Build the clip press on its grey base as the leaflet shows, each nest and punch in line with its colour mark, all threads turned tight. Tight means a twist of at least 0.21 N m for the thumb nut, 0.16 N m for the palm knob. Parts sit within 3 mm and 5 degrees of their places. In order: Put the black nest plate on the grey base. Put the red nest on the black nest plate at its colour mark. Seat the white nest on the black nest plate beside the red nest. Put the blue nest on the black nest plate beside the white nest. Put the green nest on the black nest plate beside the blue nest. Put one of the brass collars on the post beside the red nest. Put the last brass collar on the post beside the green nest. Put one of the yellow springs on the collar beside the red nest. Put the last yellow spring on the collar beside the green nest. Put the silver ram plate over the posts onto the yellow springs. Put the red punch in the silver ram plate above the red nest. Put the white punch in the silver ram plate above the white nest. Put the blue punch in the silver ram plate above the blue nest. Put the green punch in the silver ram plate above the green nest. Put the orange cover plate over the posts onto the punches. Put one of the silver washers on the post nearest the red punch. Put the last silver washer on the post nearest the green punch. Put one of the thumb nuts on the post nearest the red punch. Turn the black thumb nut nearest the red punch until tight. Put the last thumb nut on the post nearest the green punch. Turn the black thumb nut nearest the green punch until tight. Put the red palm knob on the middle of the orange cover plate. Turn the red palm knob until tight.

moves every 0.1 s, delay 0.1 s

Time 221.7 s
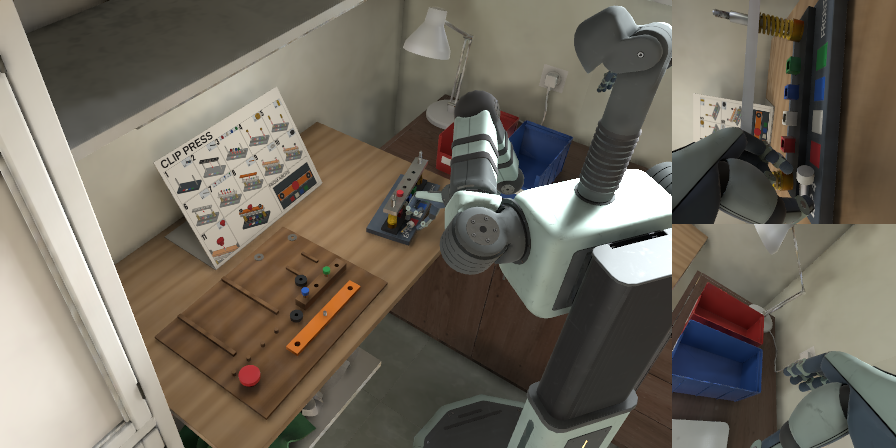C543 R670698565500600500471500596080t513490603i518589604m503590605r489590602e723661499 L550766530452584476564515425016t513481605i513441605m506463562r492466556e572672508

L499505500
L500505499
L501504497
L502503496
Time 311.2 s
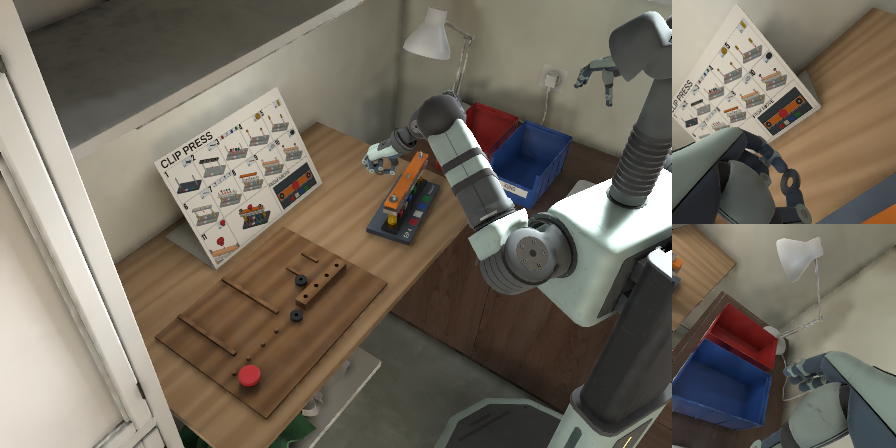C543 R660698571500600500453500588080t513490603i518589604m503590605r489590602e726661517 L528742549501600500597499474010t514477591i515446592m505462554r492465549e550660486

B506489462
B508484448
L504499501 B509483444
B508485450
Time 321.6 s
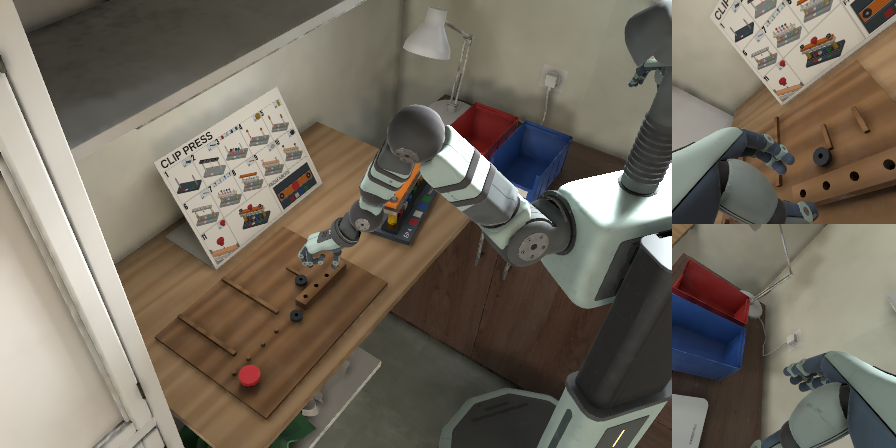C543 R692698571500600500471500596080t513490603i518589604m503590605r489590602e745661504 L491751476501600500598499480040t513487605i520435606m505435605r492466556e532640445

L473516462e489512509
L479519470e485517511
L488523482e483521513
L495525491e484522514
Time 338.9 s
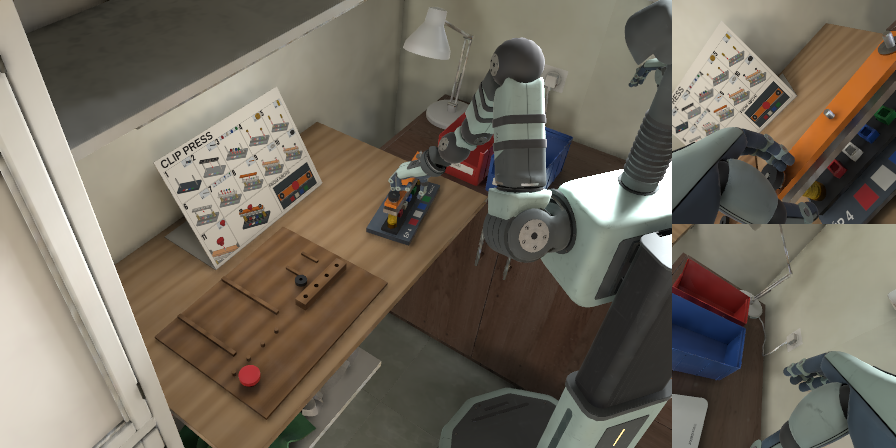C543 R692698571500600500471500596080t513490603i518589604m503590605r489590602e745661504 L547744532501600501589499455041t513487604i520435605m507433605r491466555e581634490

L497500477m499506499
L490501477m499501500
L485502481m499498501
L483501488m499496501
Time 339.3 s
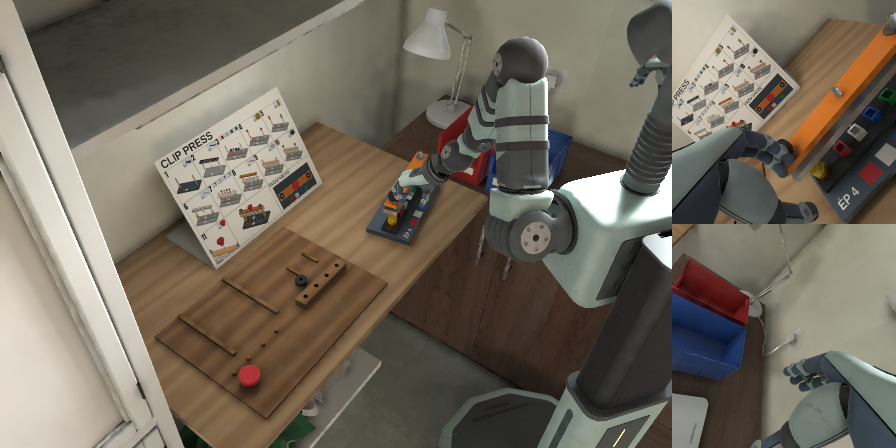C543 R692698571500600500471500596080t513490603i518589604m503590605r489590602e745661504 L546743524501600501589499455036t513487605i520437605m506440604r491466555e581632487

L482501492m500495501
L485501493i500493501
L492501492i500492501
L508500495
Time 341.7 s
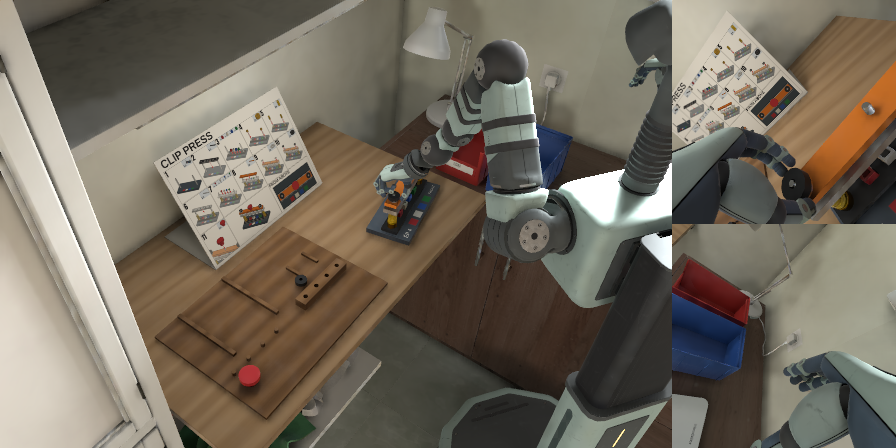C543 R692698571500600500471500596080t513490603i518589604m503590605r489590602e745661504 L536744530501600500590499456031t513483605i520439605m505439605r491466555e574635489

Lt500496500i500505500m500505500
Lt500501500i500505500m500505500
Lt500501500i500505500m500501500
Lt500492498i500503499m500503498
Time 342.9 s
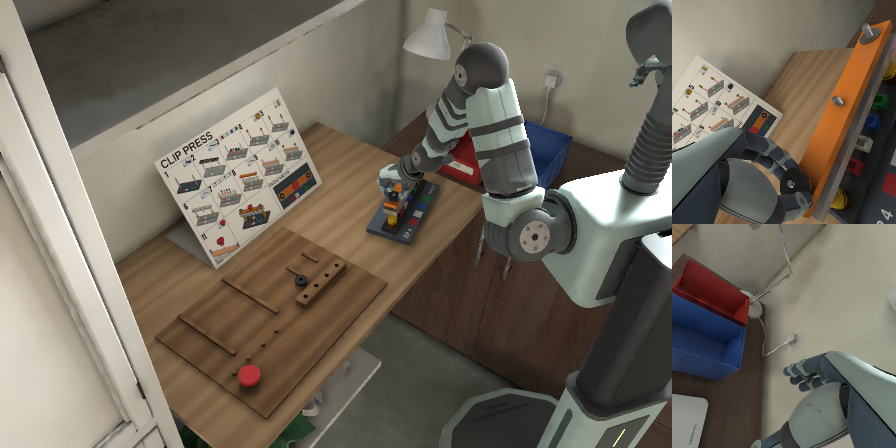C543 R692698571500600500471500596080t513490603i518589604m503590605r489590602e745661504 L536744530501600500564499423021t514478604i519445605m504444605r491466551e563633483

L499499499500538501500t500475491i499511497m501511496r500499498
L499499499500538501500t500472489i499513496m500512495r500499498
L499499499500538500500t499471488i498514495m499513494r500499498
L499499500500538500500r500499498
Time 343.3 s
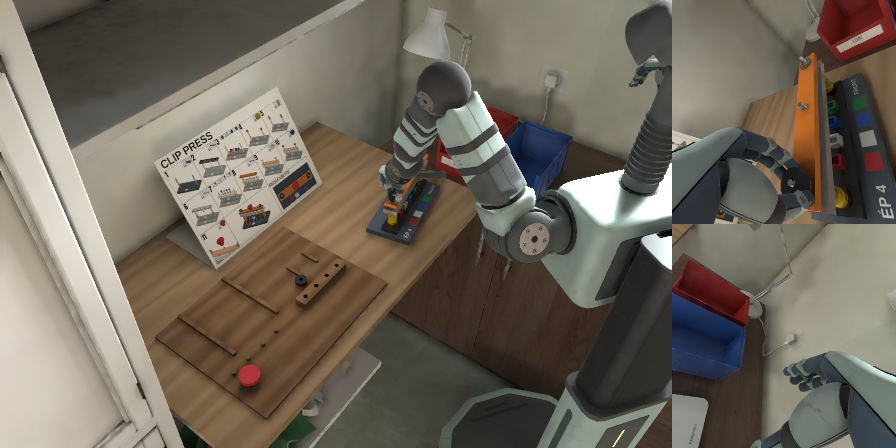C543 R692698571500600500471500596080t513490603i518589604m503590605r489590602e745661504 L537744530501600500508500400020t515478604i520445605m505444605r491465549e542636469

L499499500500538500500
L499499500501538500500
L499499500501538500500
L499499500500538500500
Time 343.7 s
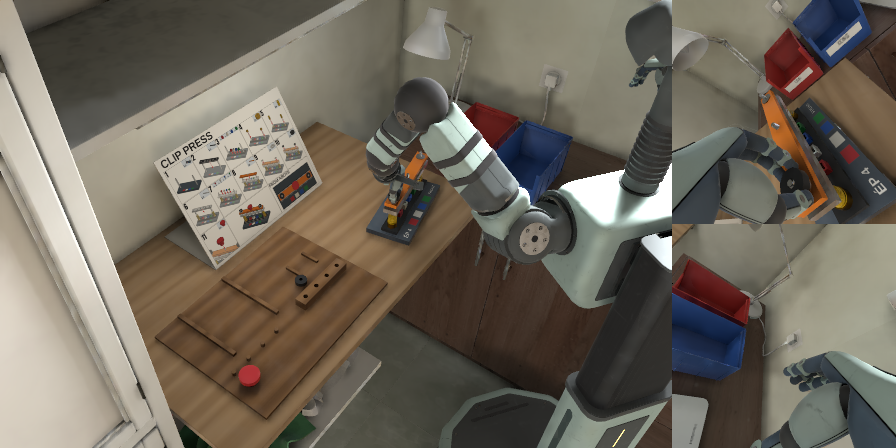C543 R692698571500600500471500596080t513490603i518589604m503590605r489590602e745661505 L537744530501600501456501410020t515478604i519445605m504445604r491465547e535642468

L500499500500538500500
L500499500500538500500t498472488m501513495r500499500
L500499500500539500500
L501499500500539501500
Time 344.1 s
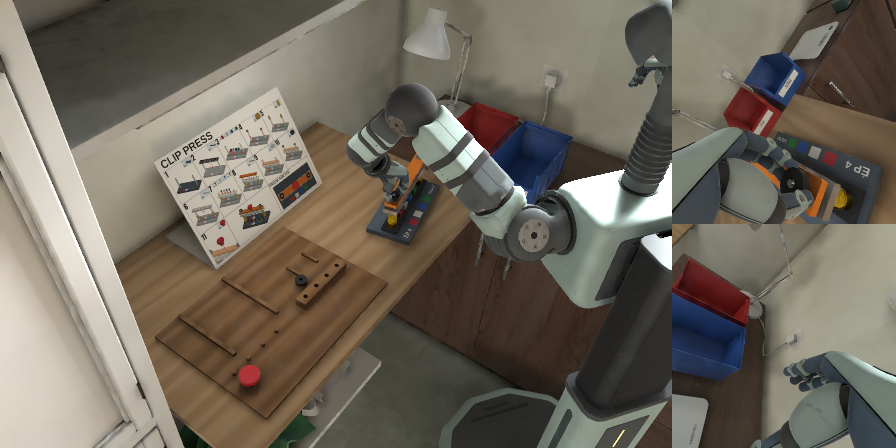C543 R692698571500600500471500596080t513490603i518589604m503590605r489590602e745661505 L537744530501600501419501441020t515477604i520445605m504444605r491464547e533646472

L501499500500538501500
L501499500500538500500
L502500500500538500500t497472488
L502500500500538501500
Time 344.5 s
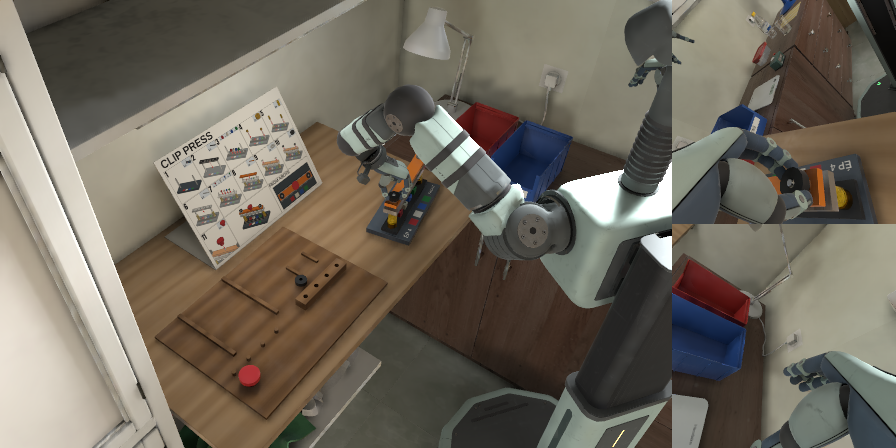C543 R692698571500600500471500596080t513490603i518589604m503590605r489590602e745661504 L536744530501600501400501491020t514477604i520445605m505444605r491464547e534652481

L502499500500539501500
L502499500499538500500
L503500500499539500500
L503500499500538501500
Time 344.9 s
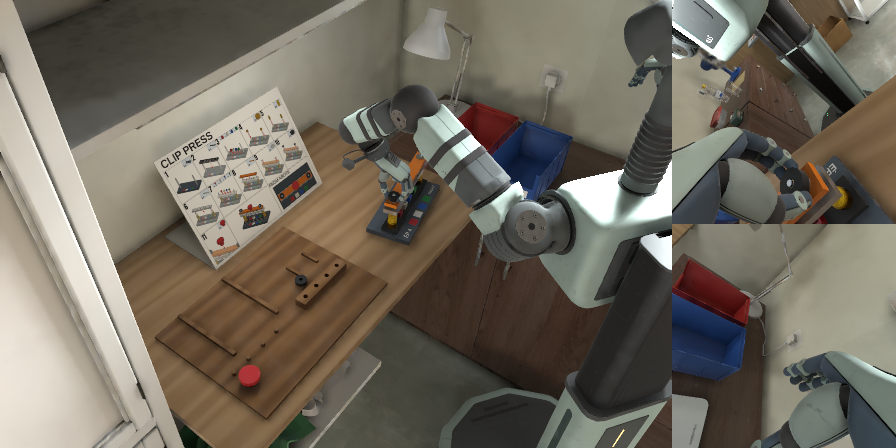C543 R692698571500600500471500596080t513490603i518589604m503590605r489590602e745661504 L536744530502600501414501550020t514477604i520445605m505444605r491464547e539659493

L503500499500539501500
L503500499500540501500
L502500499500538501500
L502500499499528501500t492472488m500511495
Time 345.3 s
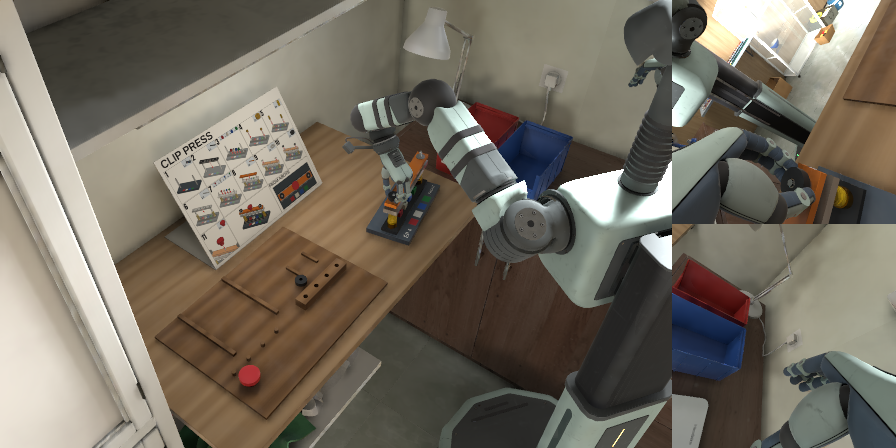C543 R692698571500600500471500596080t513490603i518589604m503590605r489590602e745661504 L536744530501600501446500584019t519477604i519445605m505446604r491464547e548660501

L502499499499519501500
L501500499500515500500t488472488
L501500498500514500500
L501499498500498500500t486472488
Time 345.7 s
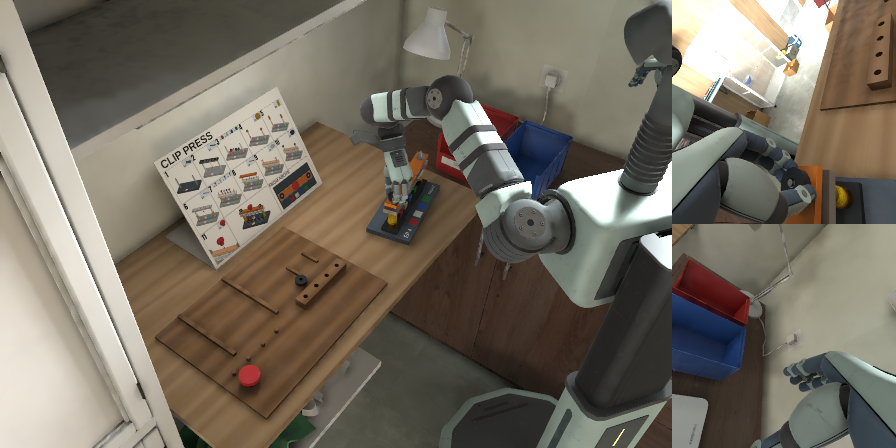C543 R692698571500600500471500596080t513490603i518589604m503590605r489590602e745661504 L536744530502600501472499596018t520477604i519445605m504446604r491464547e559662507

hold
hold
Lt486472487
L502500499
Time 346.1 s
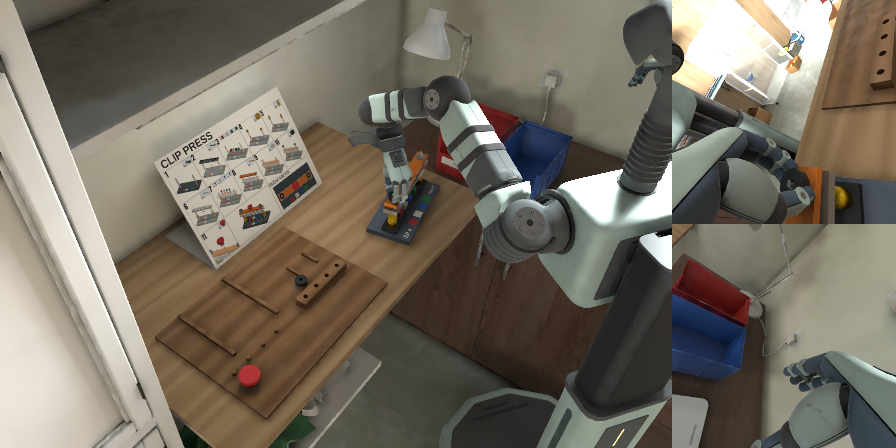C543 R692698571500600500471500596080t513490603i518589604m503590605r489590602e745661504 L536744530502600501466499594019t518477604i519445605m504446604r491464547e556661506

L501499499500500500500
hold
hold
hold
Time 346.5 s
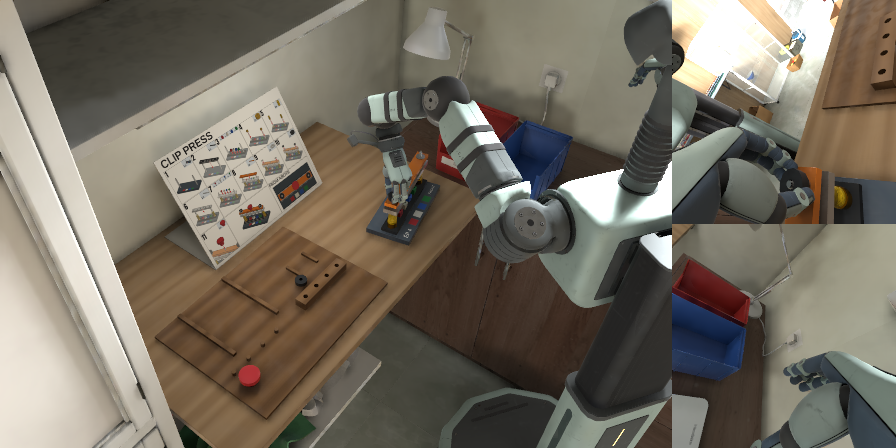C543 R692698571500600500471500596080t513490603i518589604m503590605r489590602e745661504 L535744530502600501465499594019t517477604i519445605m504445605r491464547e555661505

Lt492474489i499512496
Lt495489497i500505499m501505498
Lt500501500i500499500m500501500
Lm500499500
Lt498501500
Li500499500m500499500
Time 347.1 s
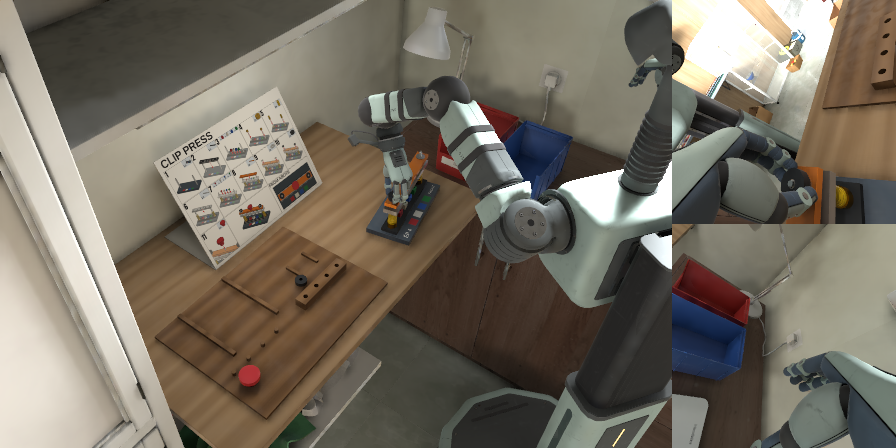C543 R692698571500600500471500596080t513490603i518589604m503590605r489590602e745661504 L536744530502600501465499594022t520479604i519443605m504444605r491464547e555661505

Lt497501500i500498500m500498500
Lt497506500i500494500m500493500r500501501
Lt494508500i500492500m500491500r500501504
Lt494508500i501495500m501494500r500502505
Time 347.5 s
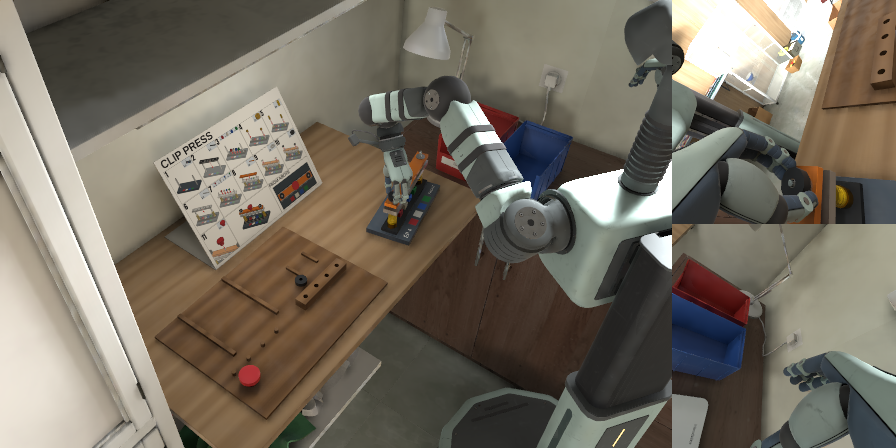C543 R692698571500600500471500596080t513490603i518589604m503590605r489590602e745661504 L536744530502600501466500594030t517482604i519439605m504440605r491464548e556661505

L500500498t497503500r500502506
Lt499500500r500501504
Lr500500503
Lt500499500
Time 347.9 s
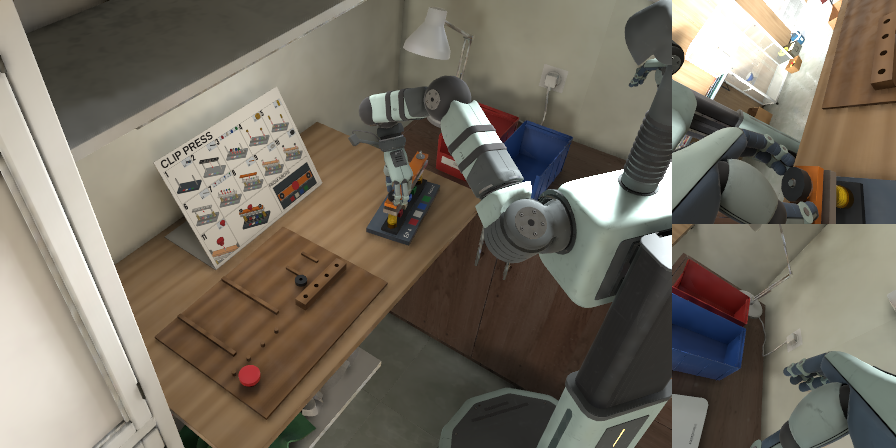C543 R692698571500600500471500596080t513490603i518589604m503590605r489590602e745661504 L536744530502600501466500594038t513487604i520436605m505435605r491466554e556661505

Lr500500501
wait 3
L499492498500501500500
L498484498
L495479495500496501500
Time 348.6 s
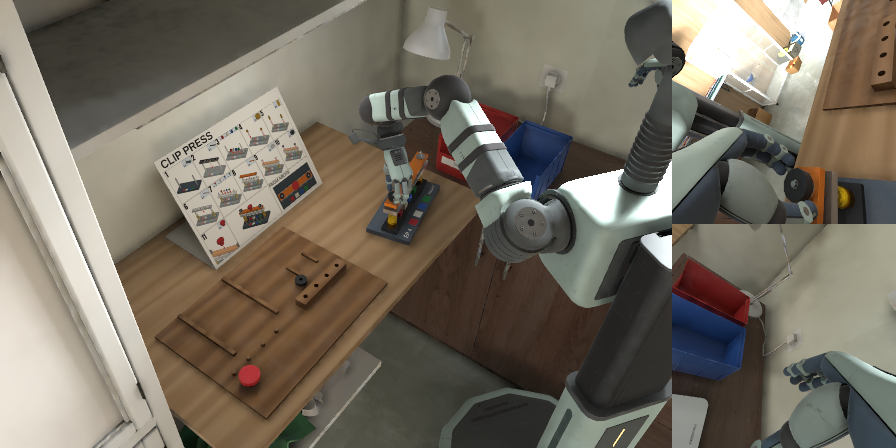C543 R692698571500600500471500596080t513490603i518589604m503590605r489590602e745661504 L536741530502600501467500594038t513486604i520436605m505435605r491466555e555660504

L489478490500490500500
L480488483500483500500
L472500477500477500500i500499500
L468509474500472500500
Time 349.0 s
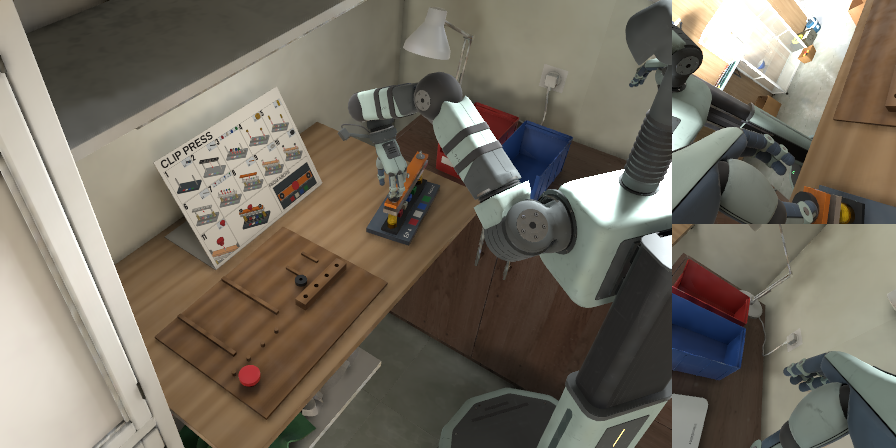C543 R692698571500600500471500596080t513490603i518589604m503590605r489590602e745661504 L530736525501600501450499587038t513486604i520436605m505435605r491466555e549656499

L466512473500470500500
L465513472499470500500
L466513473500470500500m500499500
L466513472500470500500
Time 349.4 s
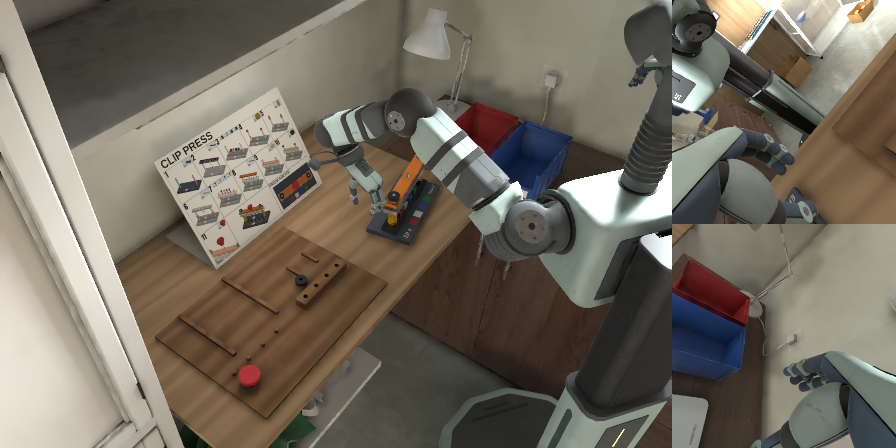C543 R692698571500600500471500596080t513490603i518589604m503590605r489590602e745661504 L516741514501600501418500558039t513486604i520435605m505435605r491466555e535658488

L466512472500470500500
L466512473500470500500
L467512473500470500500
L466513472500470500500
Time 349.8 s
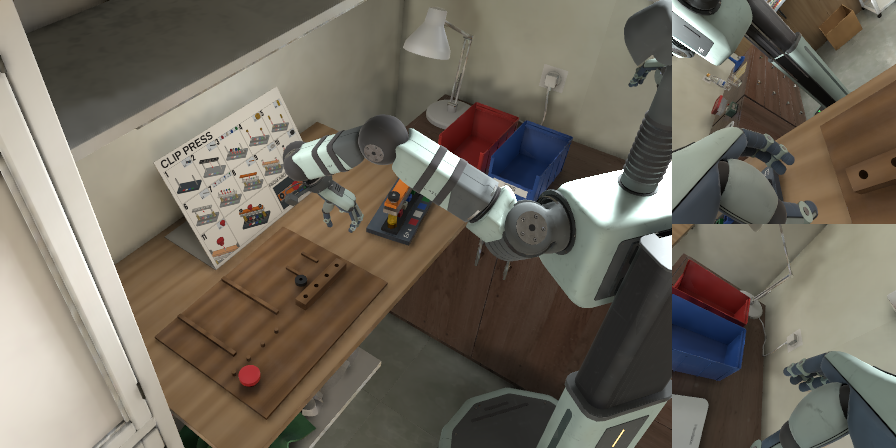C543 R692698571500600500471500596080t513490603i518589604m503590605r489590602e745661504 L499747502501600501401501512039t513486604i520435605m505435605r491466555e520664470

L466513473500470500500
L466513473500470500500
L468512474500471501500
L473515477500475501500
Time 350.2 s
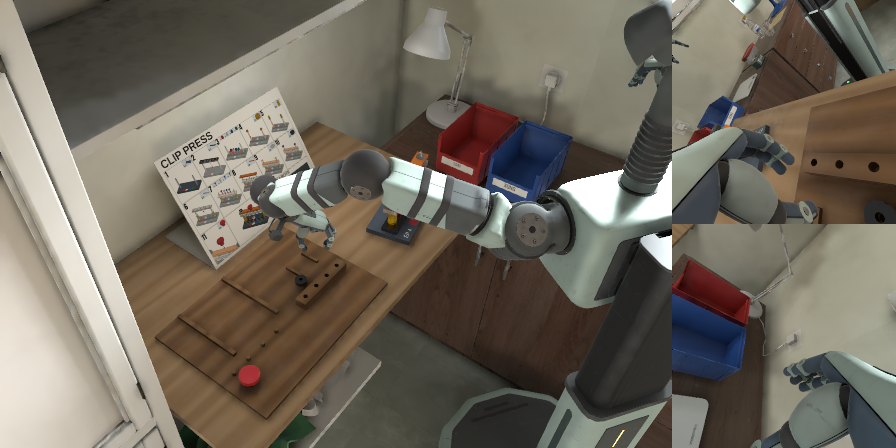C543 R692698571500600500471500596080t513490603i518589604m503590605r489590602e745661504 L485753491501600501405501469039t513486604i520435605m505434605r491466555e513672455

L478519482500480500500
L487523489500488500500
L494525494500494500500
L499521498
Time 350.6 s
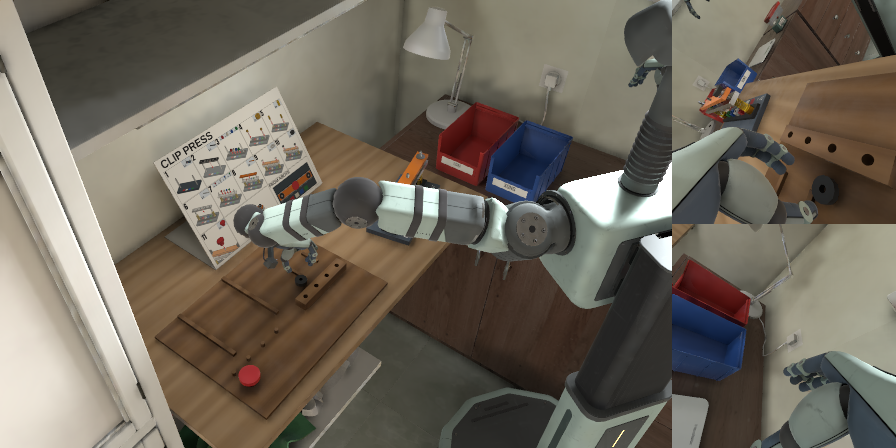C543 R692698571500600500471500596080t513490603i518589604m503590605r489590602e745661504 L479761486501600501413501451039t513486604i520435605m505434605r491466555e511679449

L500514499
L501505499500500501500
L502501499
hold
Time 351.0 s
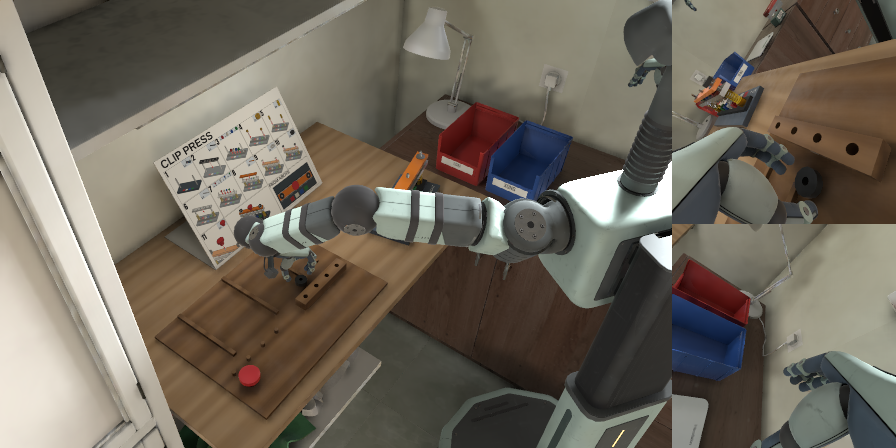C543 R692698571500600500471500596080t513490603i518589604m503590605r489590602e745661504 L478766486501600500414501449039t513486604i520435605m505434605r491466555e510684450

hold
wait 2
L502498500
L503498500
hold
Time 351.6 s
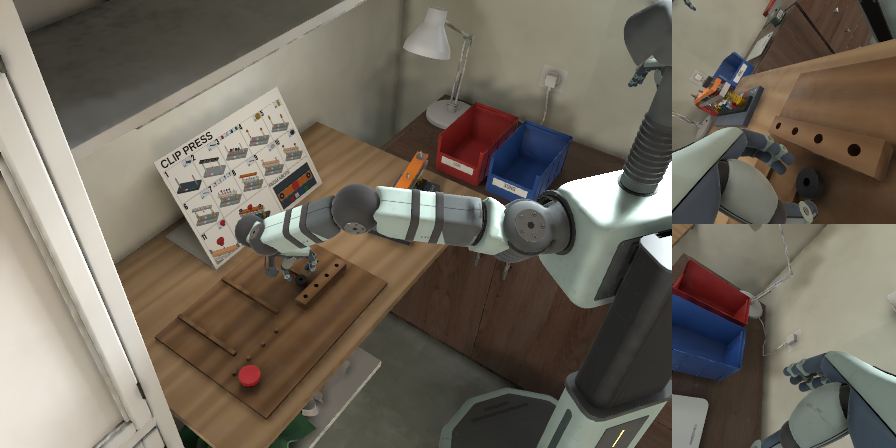C543 R692698571500600500471500596080t513490603i518589604m503590605r489590602e745661504 L478766486501600501414501449039t513486604i520435605m505434605r491466555e510683450

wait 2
L501500499
L502502499
L503504498499500500500
L503505497
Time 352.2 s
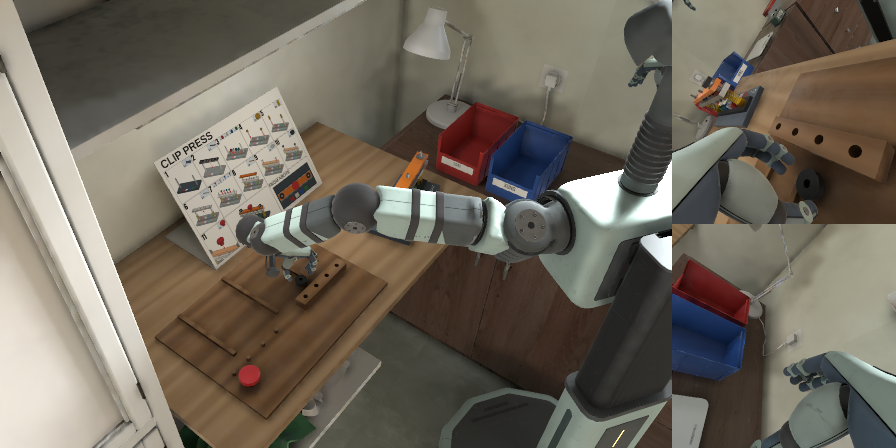C543 R692698571500600500471500596080t513490603i518589604m503590605r489590602e745661504 L479767486501600501414501449039t513486604i520435605m505434605r491466555e510683450

L502504498
L501504499
L501505499500500500500
L501505499
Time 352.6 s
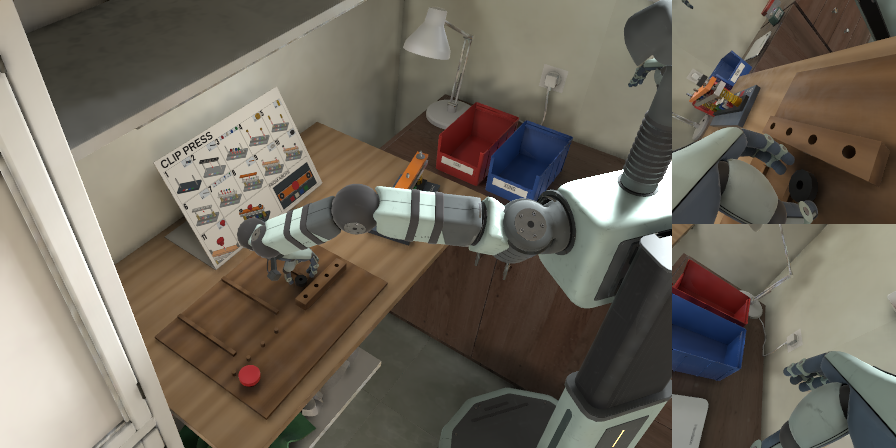C543 R692698571500600500471500596080t513490603i518589604m503590605r489590602e745661504 L479769485501600500414500449039t513486604i520435605m505434605r491466555e510685451

L501505499
L501504500
hold
hold
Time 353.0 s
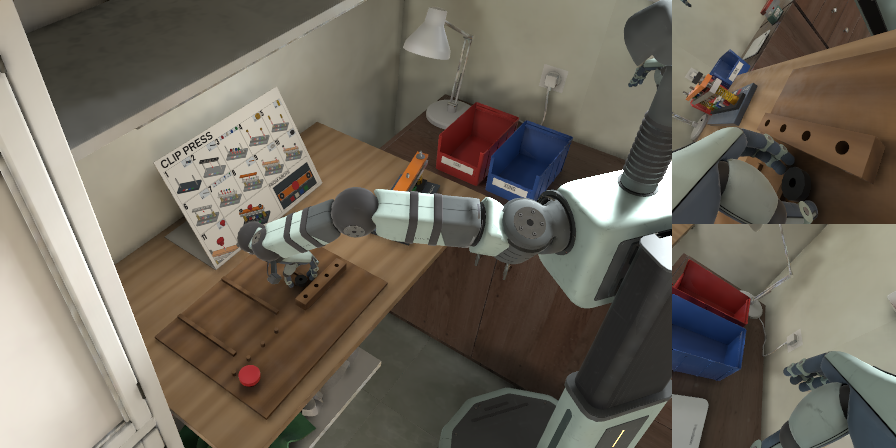C543 R692698571500600500471500596080t513490603i518589604m503590605r489590602e745661504 L479772485501600499414500449039t513486604i520435605m505434605r491466555e510686451

Lt500499500i500501500m500501500
Lt500495500i500504500m500504500
hold
Lt500496500i500505500m500504500
Lt500496500i500504500m500504500
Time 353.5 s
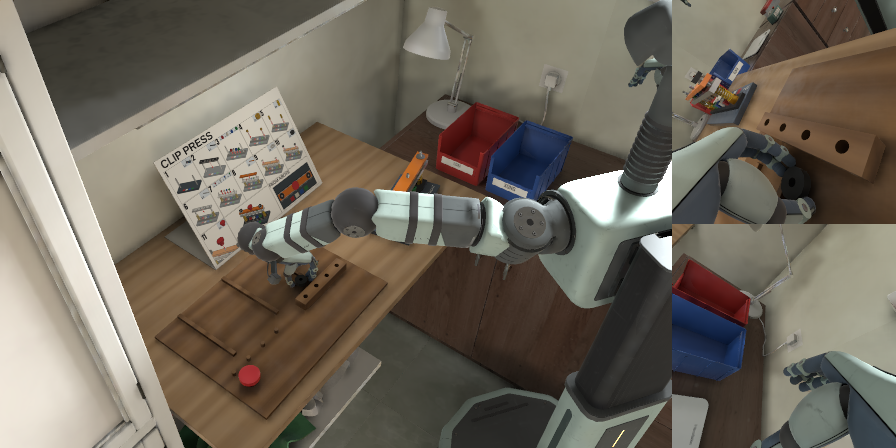C543 R692698571500600500471500596080t513490603i518589604m503590605r489590602e745661504 L479772485501600499414500449031t513482604i520439605m505438605r491466555e510686451

Li500504500m500504500
Lt499496500i500504500m500504500
Lt499496500i500504500m500504500
Lt500501500i500499500m500504500
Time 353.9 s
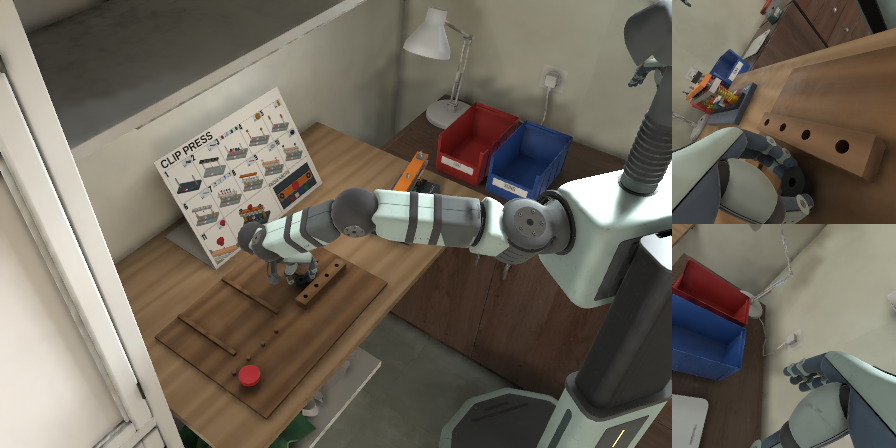C543 R692698571500600500471500596080t513490603i518589604m503590605r489590602e745661504 L479772485501600499414500449024t512480605i520443605m505443605r491466555e510686451

Lt501497500i500501500m500501500
Lt501487497i499506499m500504499r500500498
Lt501482495i499508498m500506498
Lt501486496i499507498m500505498r500500497
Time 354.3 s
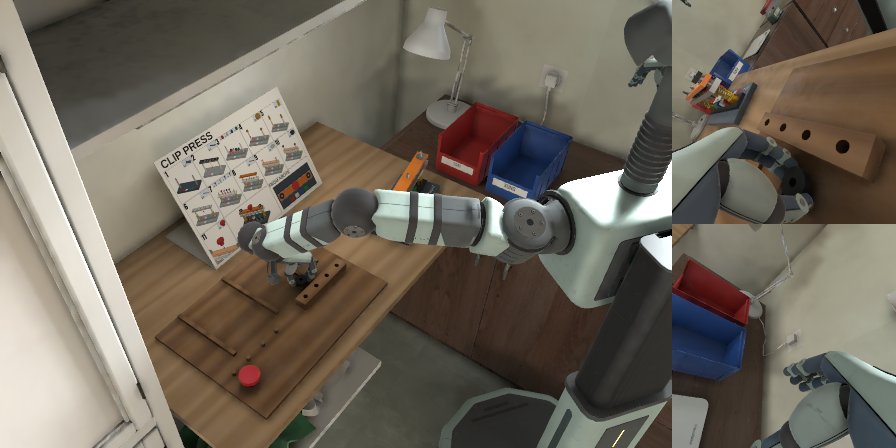C543 R692698571500600500471500596080t513490603i518589604m503590605r489590602e745661504 L479772485501600499414500449022t513478605i520443606m505443605r491466554e510686451

Lt501485496i499508498m500507497
Lr500500498
Lr500500498
Lt502484495i499509497r500500498
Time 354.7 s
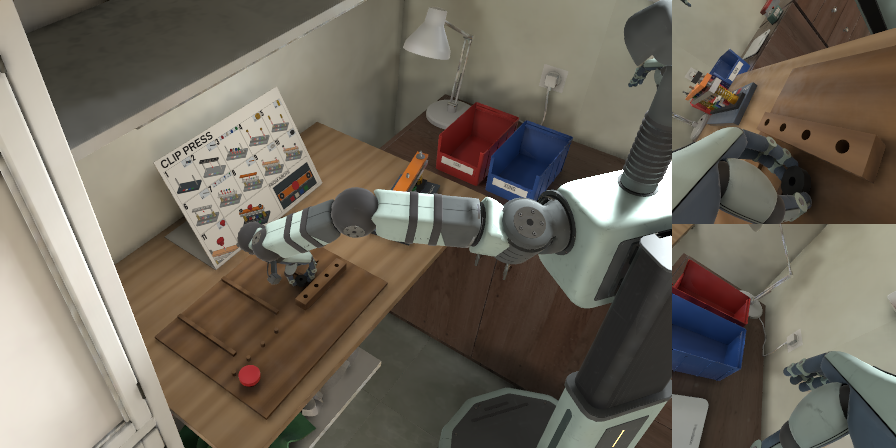C543 R692698571500600500471500596080t513490603i518589604m503590605r489590602e745661504 L479772485501600499414500449021t512478604i520443605m505444605r491466552e510686451

Lr500500498
L501497499t502483495m500507497r500499498
L501493499r500499498
L502485499i498509498r500499498
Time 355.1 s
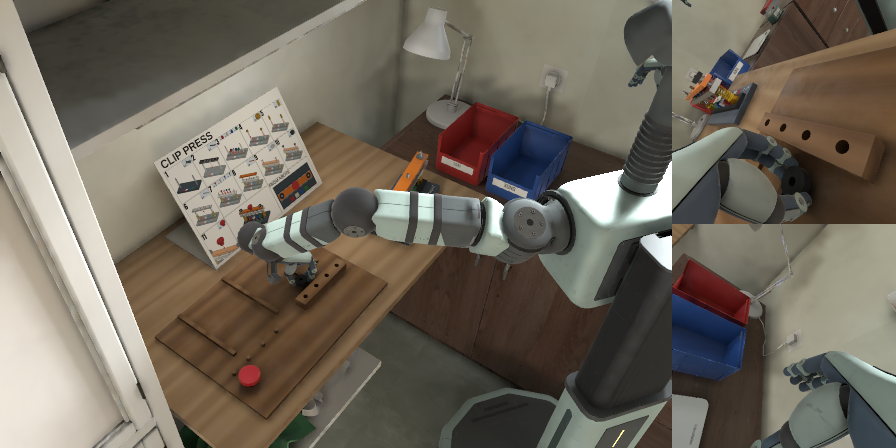C543 R692698571500600500471500596080t513490603i518589604m503590605r489590602e745661504 L479771485501600499414500449021t512478604i521443605m505444605r491465549e510686451

L502478500t502482494m499508497
L505472504500498500500i498510497r500499499
L509468508500496500500t502481494r500499499
L516469516500493500500
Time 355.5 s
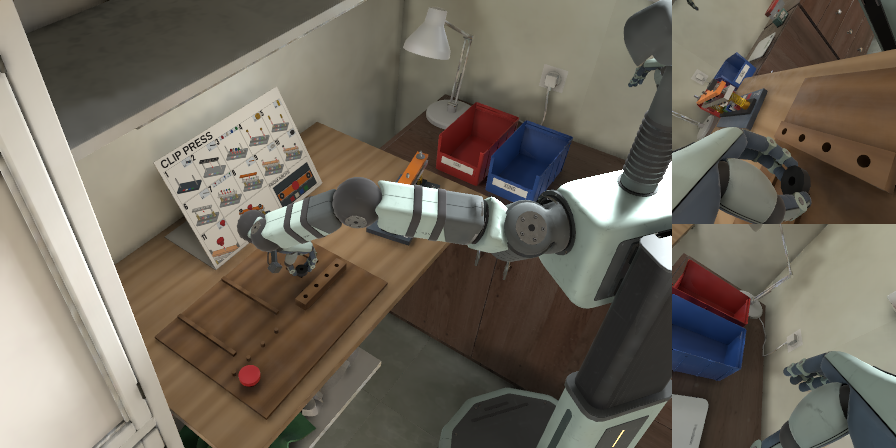C543 R692698571500600500471500596080t513490603i518589604m503590605r489590602e745661504 L480762487501600499415500448021t513477604i520443605m504444605r491464547e511680450

L524473524500490500500i498511497
L531480532500487499500t503480493m500509497e514465507
L535485538500484499500e514468508
L537487541500483500500i499512497e515471510
